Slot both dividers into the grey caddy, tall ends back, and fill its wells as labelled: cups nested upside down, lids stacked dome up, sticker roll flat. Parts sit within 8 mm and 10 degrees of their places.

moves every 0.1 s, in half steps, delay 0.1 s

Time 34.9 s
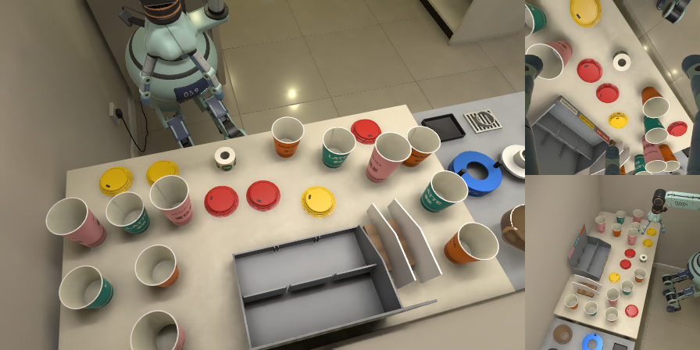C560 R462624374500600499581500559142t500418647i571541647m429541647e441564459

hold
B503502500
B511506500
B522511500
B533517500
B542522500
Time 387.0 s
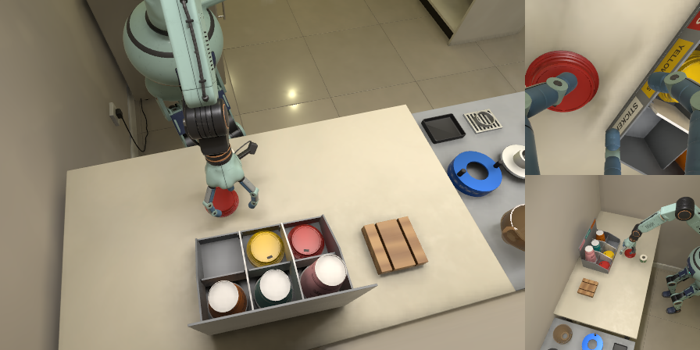C560 R480691340511598483523481405080t500452646i542524646m459524646e458568412

R461510523533498519500
R468508518525500517500
R478506513518500513500
R490502508509500508500
hold
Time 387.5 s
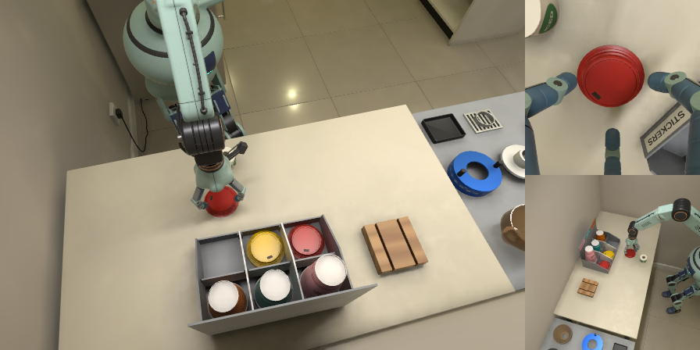C560 R474692345500600500525500403080t500452646i542524646m459524646e458572409

R500500500
hold
R501504498
R502522501
R502540501
R495544504
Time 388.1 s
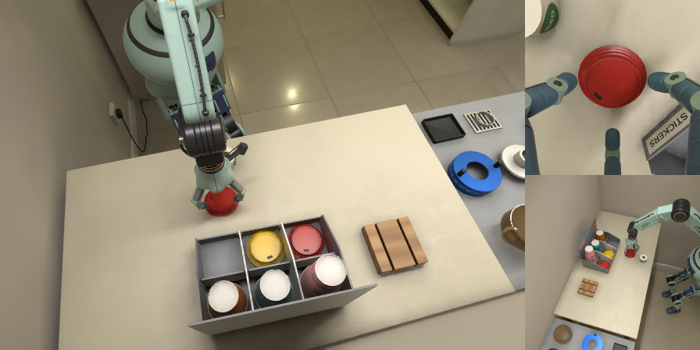C560 R474696345500600500525500403080t500452646i542524646m459524646e459575407

R484536507
R456520516
R431506522500500500500
R415500529
R412500531
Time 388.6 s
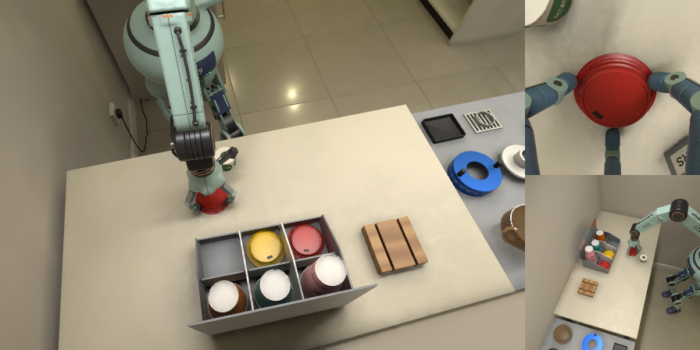C560 R463702349500600500525500403080t500452646i542524646m459524646e453573406

R409500532
R409500532
R407498531
R409500532
R409500532
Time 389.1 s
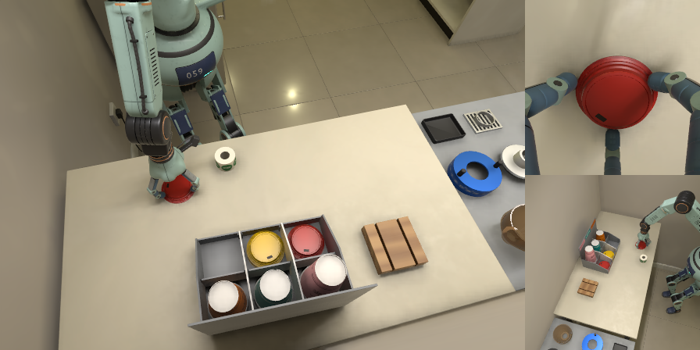C560 R438702358500600500525500403080t500452646i542524646m459524646e440568408

R407500531
R407500531
R409500532
R409500532
R413500529
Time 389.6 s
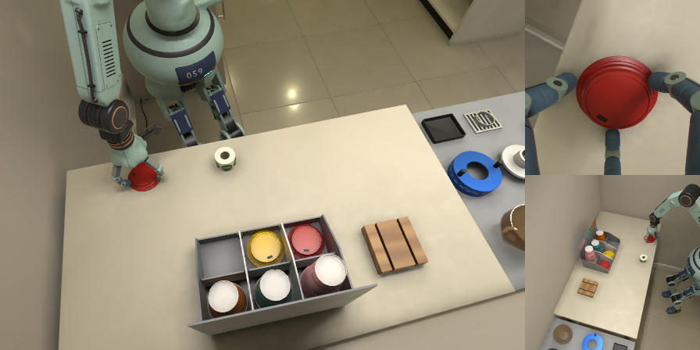C560 R413702367500600500525500403080t500452646i542524646m459524646e426565411

R422500526
R438500521
R456500516
R472500509
R486492503
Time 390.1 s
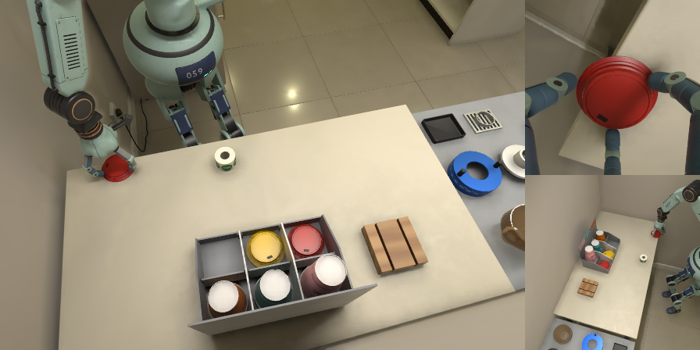C560 R396702373500600500525500403080t500452646i542524646m459524646e418565412

R496482502t500506500i495497500m505497500
R499472502499500502500t500512500i489494500m510494500
R499468502496500507500t500512500m510494500
R498476503490502513500t500512500i490494500m510494500
R499488506483504518500i493496500
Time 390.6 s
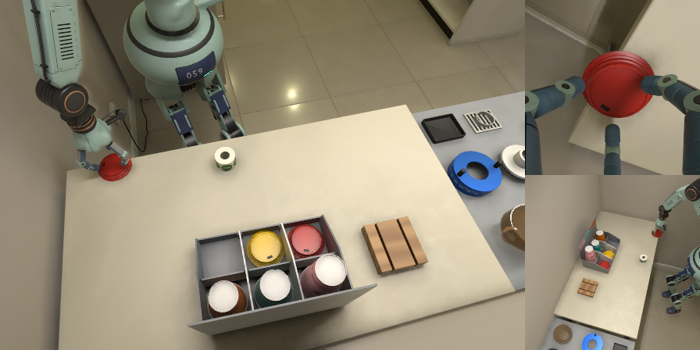C560 R394696373496600497525498403058t500464647i533519647m467519646e420559417

R497496510474504520500t500506498i492496498m507496498
R495498513469504517500t500504500i497498500m503498500
R495500513467504513500i497498501m503498501
R492502514465504512500t500504499i494496498m506497499
R488504516465502507500t500513495i482490492m517490493
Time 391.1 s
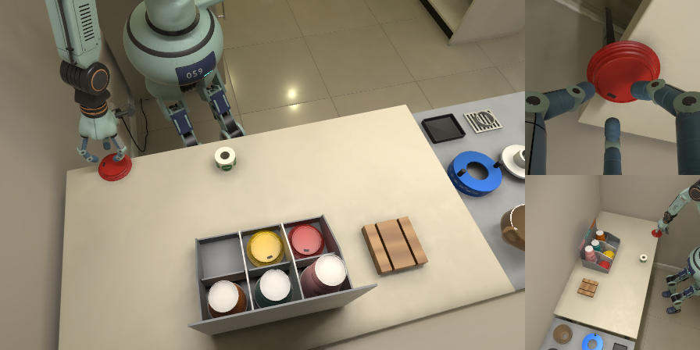C560 R393695375480594472522477405041t500472646i525514647m475515646e423555421

R485506517466500503500t500499500i500501500m500500501
R484506516464496497500
R482508515466492491500t500493503i509505504
R482508515469490486500m496502501
R484508516468488483500
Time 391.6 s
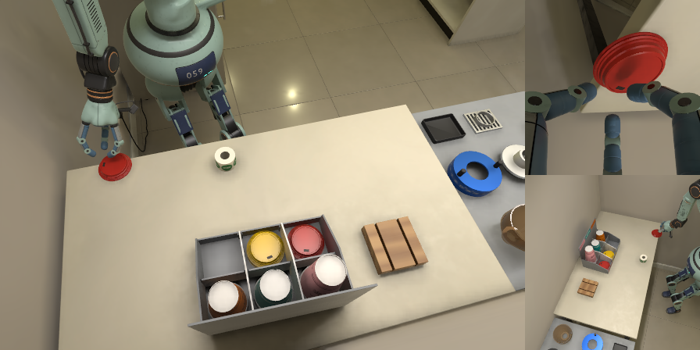C560 R388696379484581444524448418038t500472646i523514646m477513647e411560419

R487508518469488482500
R493510519470488480500
R498510520470488480500
R502512520470488480500
R505514519470488480500
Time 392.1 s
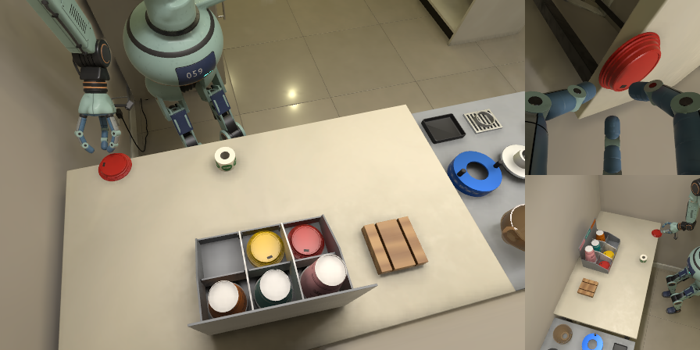C560 R387698383503564423521424438039t500472646i524514646m476514647e387574419

R509516517472490481500
R512518512472490481500
R514518508474490482500
R511516504479492485500
R508512502483494490500
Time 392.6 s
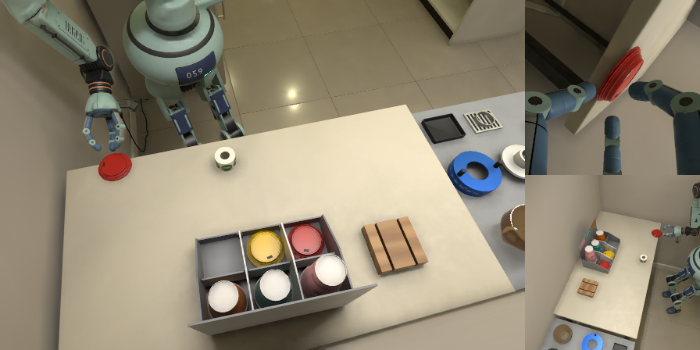C560 R390702387520540411511409461039t500472646i524514646m476514647e370594421

R506506501
R502502501497500498500
hold
hold
R502502480
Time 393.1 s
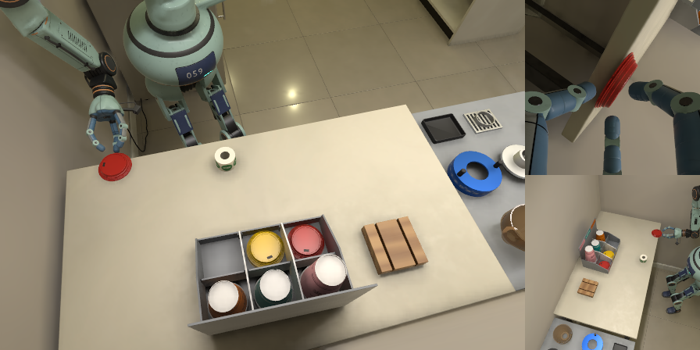C560 R391703387523534409508406467039t500472646i524514646m476514647e368598421

R506504462
R509502461
R507500472t500505500i496498500m505497500
R504498486
R500496496t500505500m505497500
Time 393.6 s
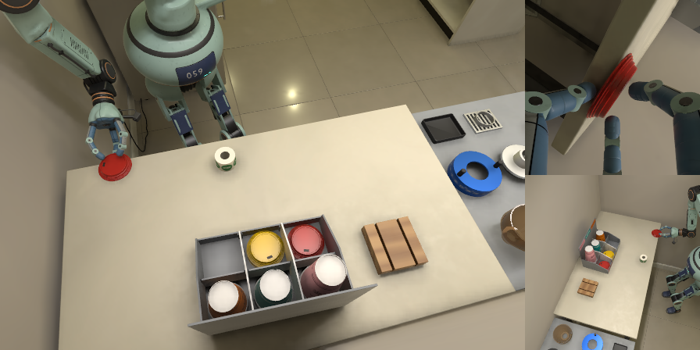C560 R393703379523534409508406467035t500475646i522513646m478513647e374597415

R498496499t500505500i496498500m505497500
R500496500t500505500i496498500m505497500
R500496500t500505500i496498500m505497500
R500496500t500502500i496498500m505497499
R500496500t500499500i496497500m506497499
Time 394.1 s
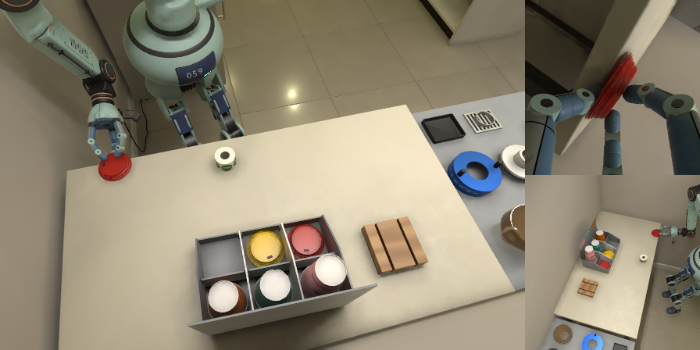C560 R393702379523534409508406467021t500481647i517510647m484509647e374596415

R500496500i496497500m506496499
R500496500i496497500
R500496500i496497500m505496500
Ri496497500m505497500
Ri495497500m505496500
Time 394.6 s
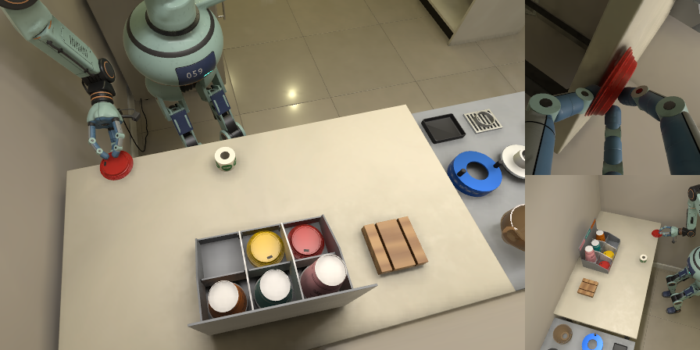C560 R393701379523534409508406467015t500479647i512507647m490507648e375595416

Ri495497500m506496499
Ri494496499
Rt500502499i496497499m503497498
Rt500507498i494496496m507494495
R502500501t500511495i489493492m512491491
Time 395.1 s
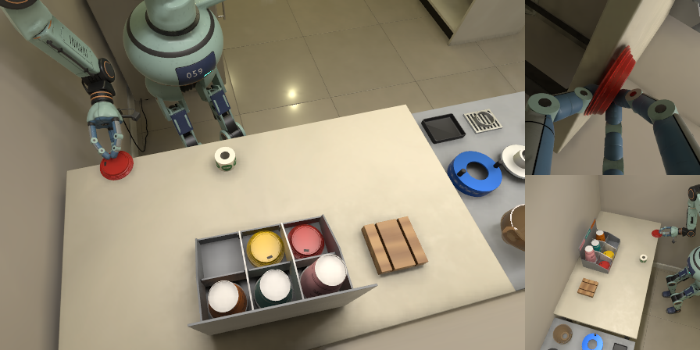C560 R393701379523534409508406467010t500478647i508505648m493505648e375595416

Rt500513494i486491490m516489489
hold
Rt500510496
hold
Rm514489490
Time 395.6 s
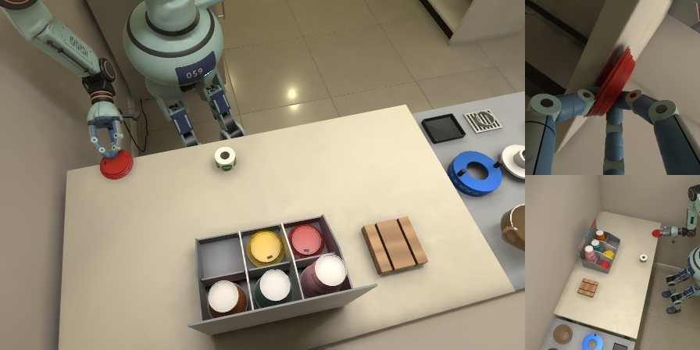C560 R393701379523533408508406468006t500483645i506506647m495506647e375595416

R502492497
R504472489
R518456478503500502500
R537452469505500503500
R560460461508500502500
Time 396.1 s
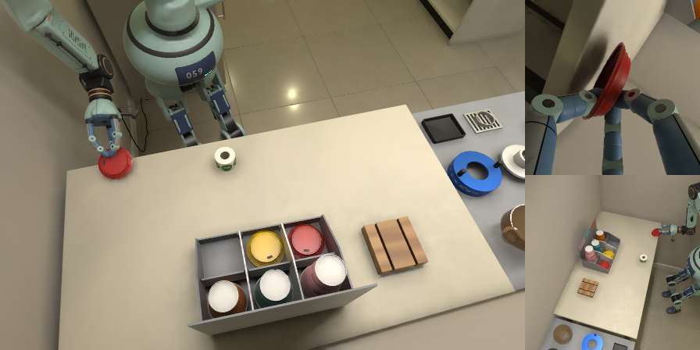C560 R397693374523535409509406466003t500485645i507503646m495503646e383585414

R579468457510500503500
R590474454510500506500
R597478455508500507500
R600480457507500504500
R599482459507502504500
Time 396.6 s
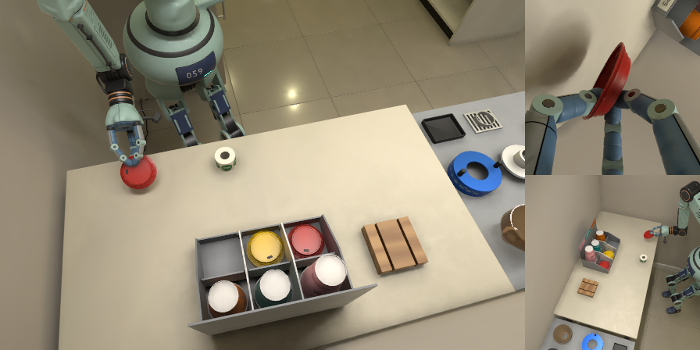C560 R424685361521544413513410458003t500485645i507503646m495503646e415573407

R599484463506502506500
R600484464506502506500
R600482464507502504500
R601482467507502504500
R602482470505502503500
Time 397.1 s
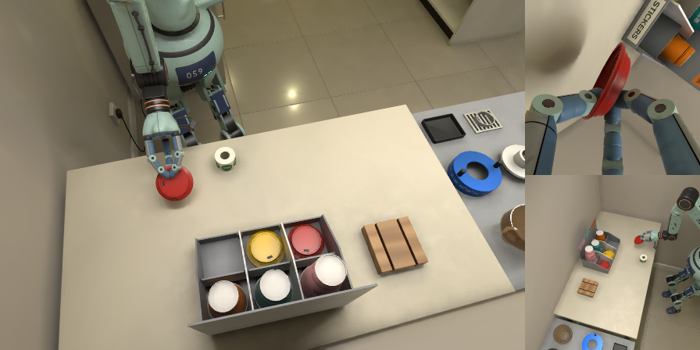C560 R449681352517549415516413453003t500485645i507503646m495503646e444564412

R601482472505502503500
R601482472505504503500
R603482473505504503500
R604482474505502503500
R604480474504502500500
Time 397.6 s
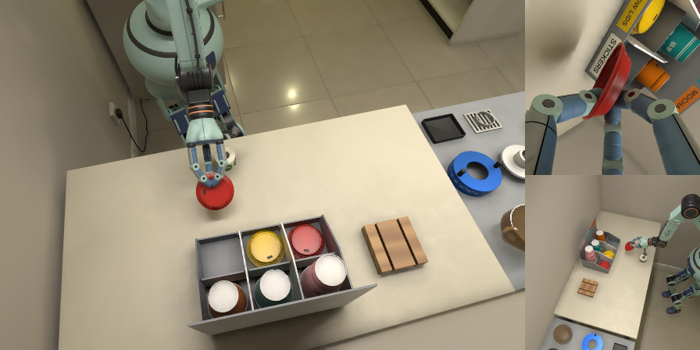C560 R477677344513553417516416449003t500485645i507503646m495503646e461560421

R603480473505502499500
R603482473505502499500
R604484474505500499500
R603486475505500499500
R603486473507498497500
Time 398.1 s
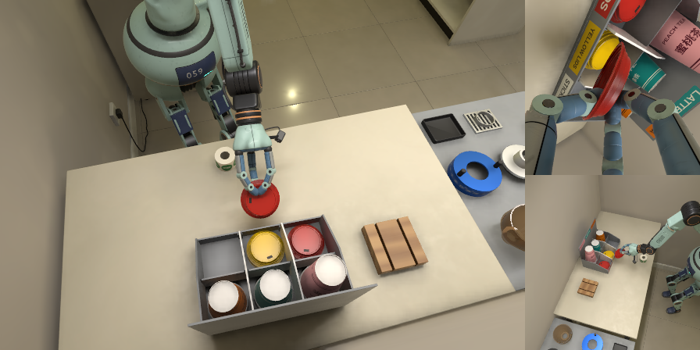C560 R505672336513557419514418444003t500485645i507503646m495503646e472562425

R601490472505498496500
R585492474505498496500
R568496480505498496500
R543498486502498497500
hold
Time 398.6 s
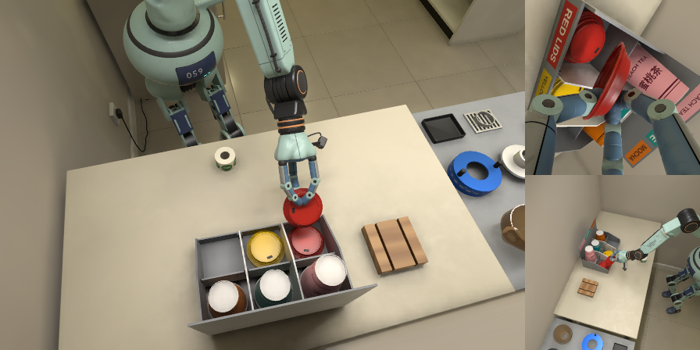C560 R526671330516560422513420441003t500485645i507503646m495503646e480567424

hold
hold
R500500500
R499502497
R499510483503500499500
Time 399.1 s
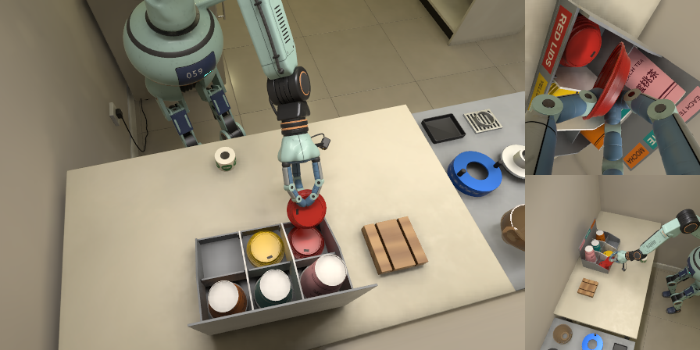C560 R526671330516560422513420441003t500485645i507503646m495503646e480568424

R498522468
R500534458503500499500
R505540456
R507540460
R507538465
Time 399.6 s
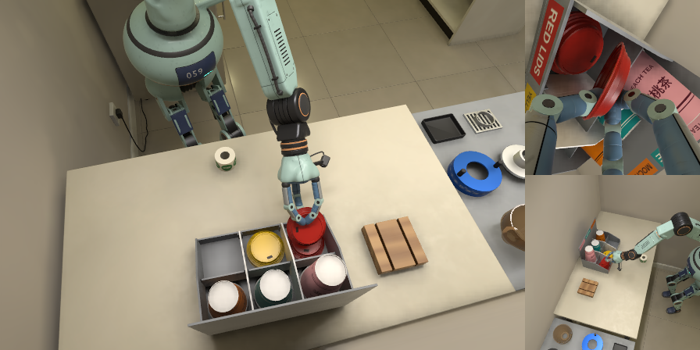C560 R527680320516562423512421439003t500485645i507503646m495503646e481578417

R507532472
R506524478t500505498i490495494m511494493
R503512488t500502499i497498498m504498498
R500504496t500499500i501501500m499500500
Rt500497500i503501500m497501500
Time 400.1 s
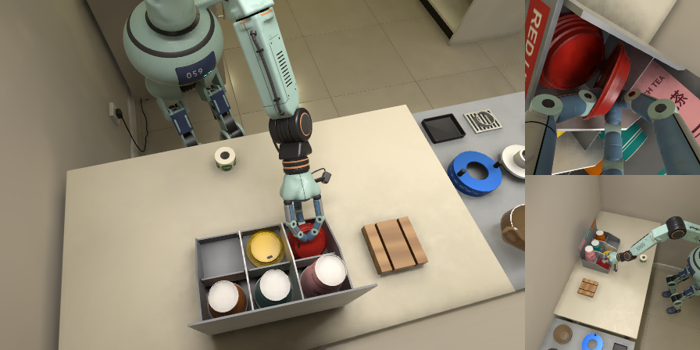C560 R528685315516562423512421440005t500484645i508504647m495504647e483584413

Rt500495500i504502500m496502500
Rt500488501i512507500m486508500
Rt500490501
Rt500497501
Rt500503501i504503500
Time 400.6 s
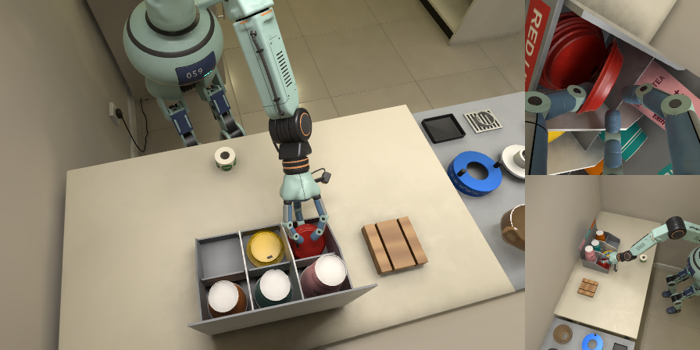C560 R528685315516562423512421440031t500472646i519510646m481511647e483584413

Rm498501500
hold
hold
R503510518
R505520538
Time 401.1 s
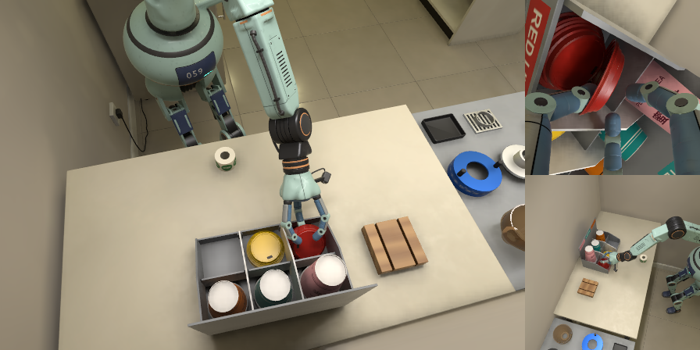C560 R528686316516562423512421440031t500476647i521512646m480512647e483584414

R501514549
R489504554503498499500
R474496555511490502500
R462492556519484504500
R451492559526482506500
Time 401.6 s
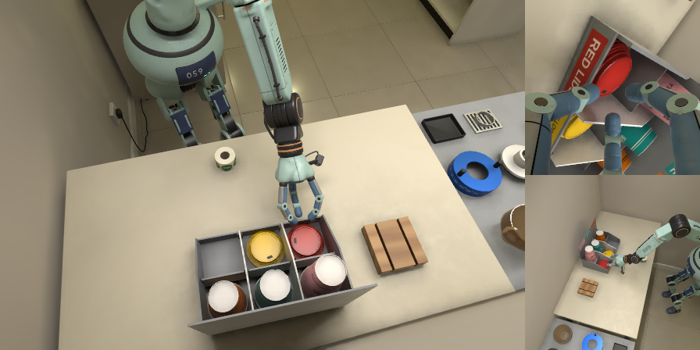C560 R524687331521567428517425436032t500476647i521512646m480512647e480575418

R440494565530480509500
R434496568533482511500
R431496568535484512500
R430496570534484513500
R426498573534484513500
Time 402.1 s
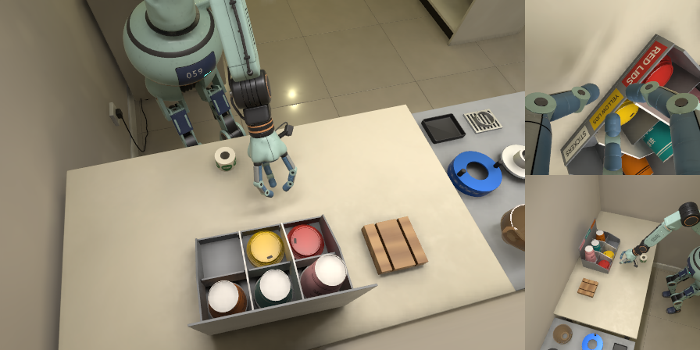C560 R507686350523586454535449422032t500476647i521512646m480512647e469561424

R426500573535486512500
R426500573535486512500
R429498572533484515500
R431498568531484518500
R437498563529486522500
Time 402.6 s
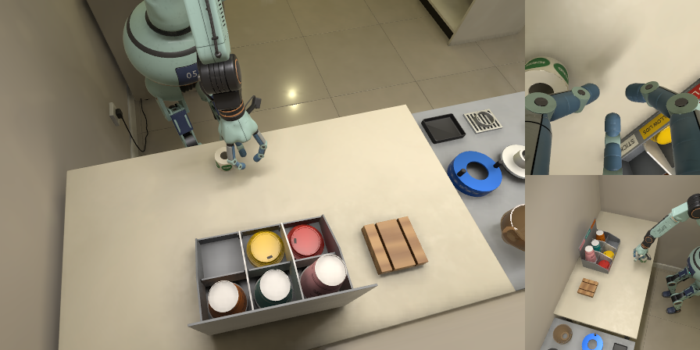C560 R488686371516597484551478417032t500476647i521512646m480512647e460554428

R445498553525488524500
R458498543520492521500
R472498527513494517500
R485498514507496511500
hold
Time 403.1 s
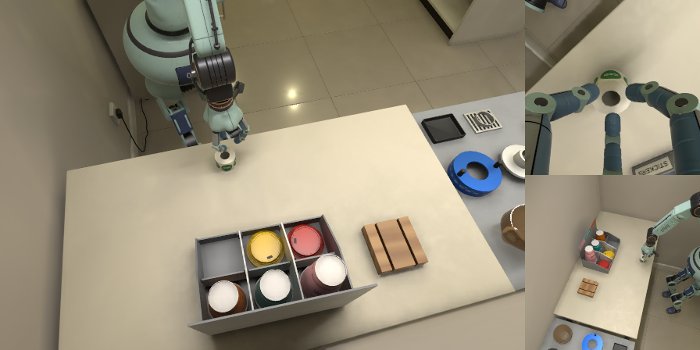C560 R478685381501600499559499419032t500476647i521512646m480512647e459552430

R500500500502500501500
hold
R501504498
R503518499
R503534499
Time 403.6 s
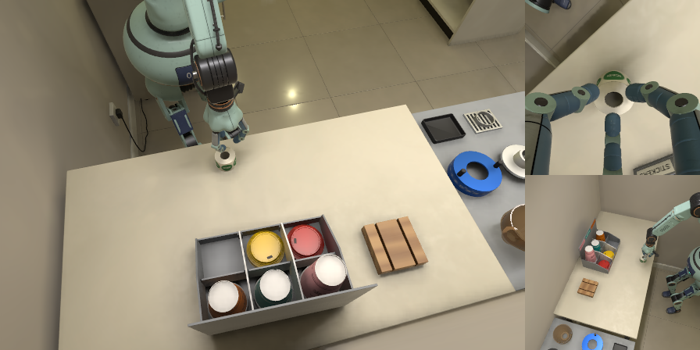C560 R478688381500600500559500419032t500476647i521512646m480512647e460553428

R503540499
R500538500
R500534500
R500528500
R500516500
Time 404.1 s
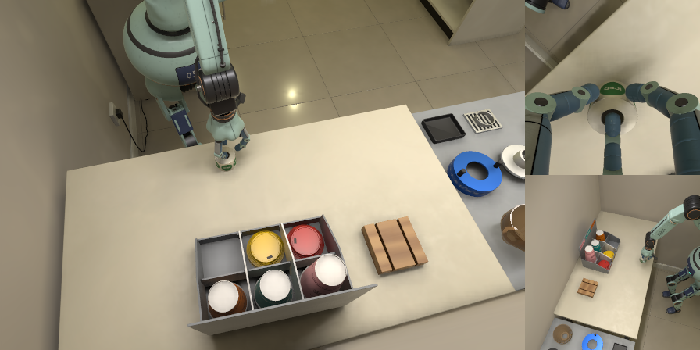C560 R479697381500600500559500419031t500476647i521512646m481511646e462559423

hold
hold
Rt500506500i495497500m503498500
Rt500510500i491495500
Rt500506500i494497500m503498500
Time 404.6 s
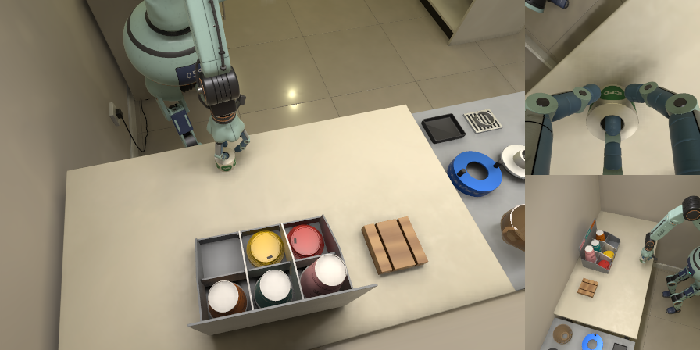C560 R478697381500600500559500419023t500481647i517510647m483510646e463559422

Rt500505500i496497500m504498500
Rt500501500i499499500m500499500
Rt500505498i494496497m506496497
Rt500509495i488494493m511493494
Rt500511494i486493492m514492492
Rt500507496i491497496m511494494
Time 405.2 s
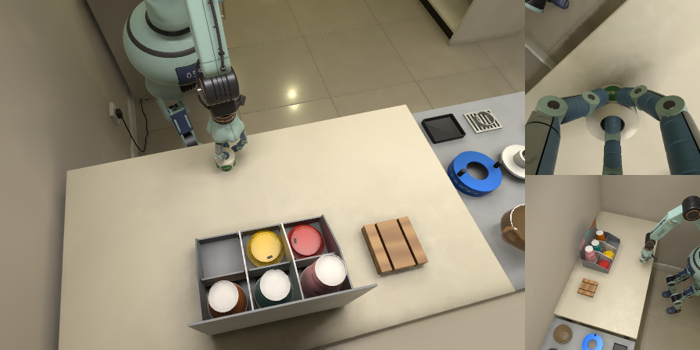C560 R478697381500600500559500419012t500487645i511504644m485509646e463559422

Rt500506497i493499497m511493494
Ri493500497
Rm511492494
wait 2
R500476496500498500500i492501497
R500454488500496500500
R499452462502490501500
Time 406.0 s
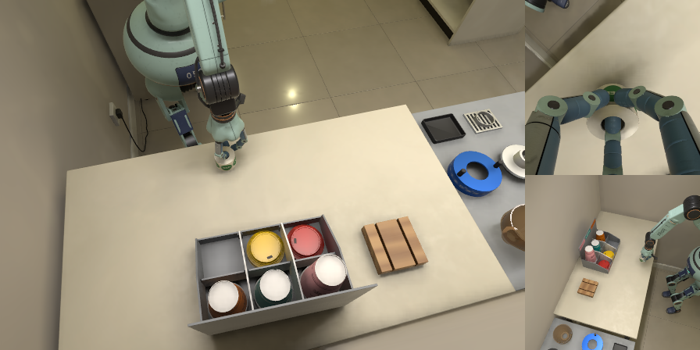C560 R478692380500600500560500420012t500488645i510505645m484509646e461557425

R499464432503482502500i492500497m512491493
R498474406504478500500t500507497i490499496m514490492
R495480395504476500500t500509496i489499495m516489491
R495480392502474501500i488499495m517489490
R495482392502474501500
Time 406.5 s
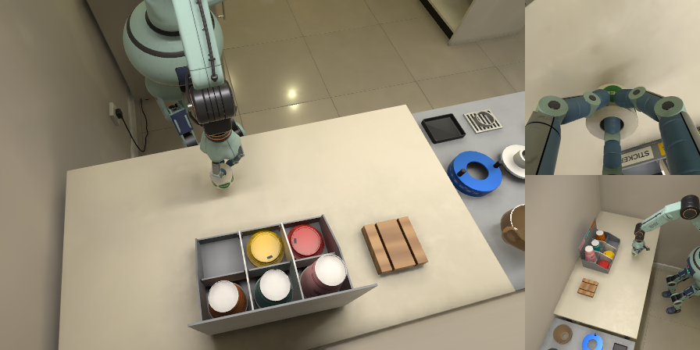C560 R477684356499600504575503434011t500488645i510505644m484509646e459564416

R495484392500476500500m516489491
R496484390500474500500
R497486391498474499500
R497490391497474498500
R503496397495474497500
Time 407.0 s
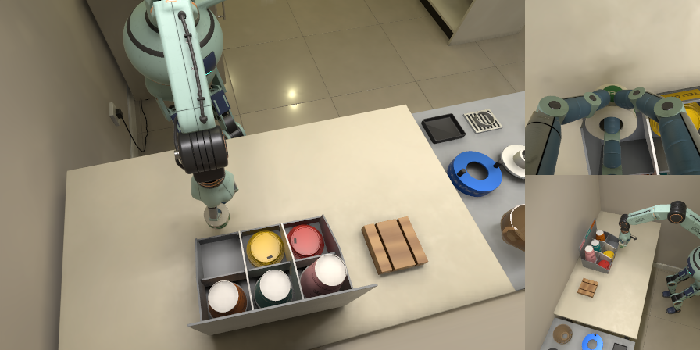C560 R476681327498600504589504454011t500489645i509506645m483509646e458583402

R510500406493474496500
R510502429493480496500
R507504453495486497500t499508495i490499495m517489489
R505502475497492498500t499508496
hold
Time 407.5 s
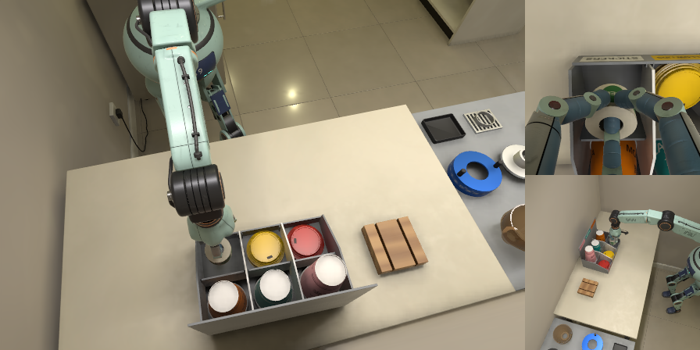C560 R477681311500600501595500469011t500489645i509506644m483509646e457604393

hold
hold
R499518502494500499500t499508496i490500496
R500536504491500499500t499508496
R500544504490500497500t499508496i491500496m518490489
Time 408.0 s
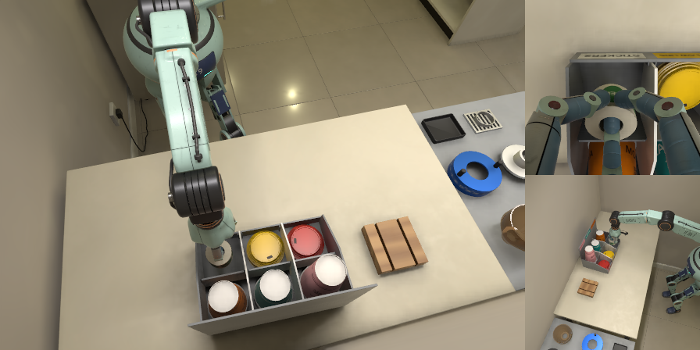C560 R477685311501600498595499469011t500488645i509506645m483509646e458601394

R500546504490500497500t499508496
R499540502t499507496
R500532500t499506497i493500497m513492492
R500518500t500502499i497500499m505497498
Rt500499500i501500500m499500500
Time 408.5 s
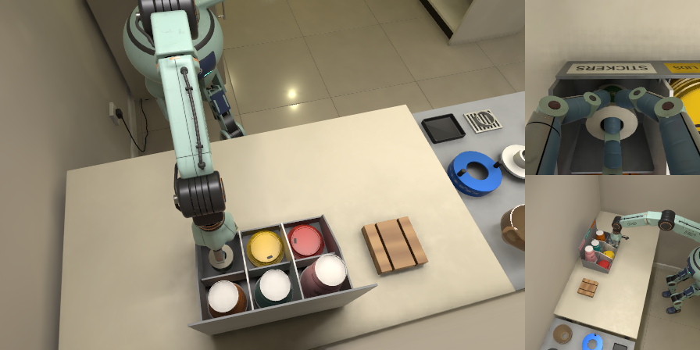C560 R477695311502600494595496469012t500488645i510506645m483510646e458601394

Rt500497500i503502500m498501500
Rt500495500i504503500m496502500
Rt500490501i508505501m495503500
Rt500492501m497502500
Rt500495501i505503501m501500500
